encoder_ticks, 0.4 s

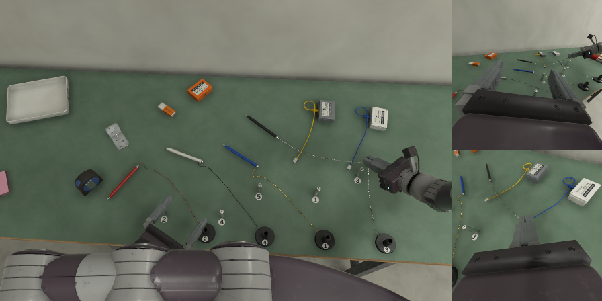R joints 4 46 68 46 -74 -47 -157, 532 -62 925, 47 67 -58, 82 -57 0, 2. L joints 110 80 -2 126 -120 -74 156, 192 367 1035, 97 -23 -7, -23 -97 -6, 94. Torso joints 862. Camera -10 176 1922, 40 15 -90, 33 -94 -2
2089,2576,2823,2571,1211,1516,259,2,3305,2953,2029,3477,684,1211,3823,94,862

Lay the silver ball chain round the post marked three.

2093,2642,2797,2531,1207,1515,261,6,3304,2953,2029,3477,684,1211,3823,94,862
